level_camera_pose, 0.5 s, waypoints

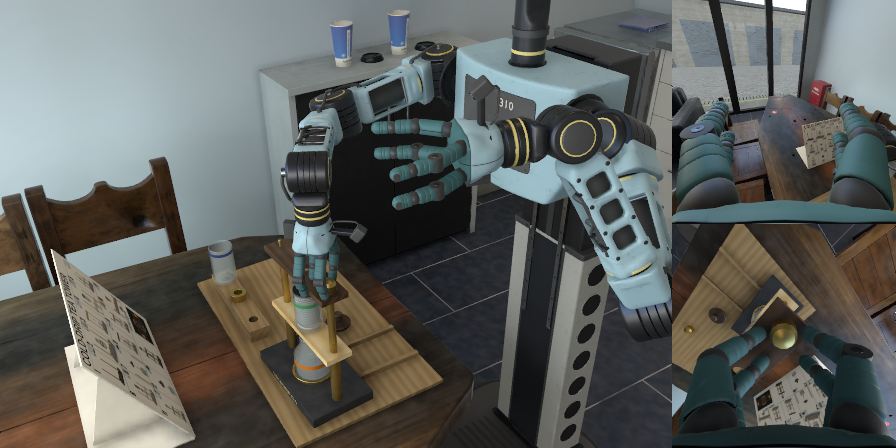R -70 678 934, 0 100 0, -26 0 -96, 36, tips 18 -26 131, 19 26 131, -19 25 131, -19 -25 131. L 49 347 722, -99 7 -11, -11 -2 99, 112, tips 19 66 131, 19 -66 131, -19 -66 131, -19 66 131. Base. Camera 992, -3 51 86, 100 6 0
R482669484500600500474500404036t500500500i500500500m500500500r500500500 L512587431401507489489498599112t500500500i500500500m500500500r500500500 B500500500

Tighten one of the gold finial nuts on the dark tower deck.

R485670478500600501589500454036r500501499
